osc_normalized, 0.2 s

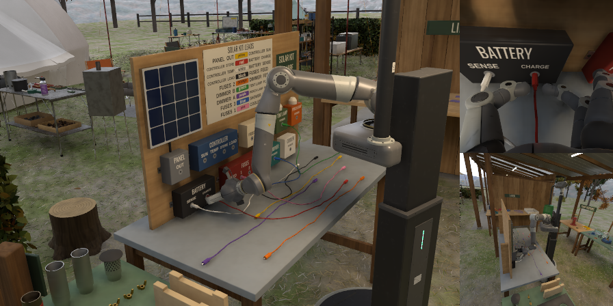R 517 484 60, 86 23 -46, 26 -97 0, 21, tips 0 -23 158, 30 111 168, 0 21 161, -30 112 167. Base. Camera -924 1364 851, 78 -53 -33, -57 -82 -4

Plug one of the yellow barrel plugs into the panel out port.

[-0.040, -0.039, 0.068, -0.085, -0.006, 0.068, 0.72, 0.000, 0.000, 0.000, 0.000, 0.038, -0.030, 0.000, 0.000, 0.000, 0.000, 0.029, -0.024, 0.000, 0.000, 0.000]
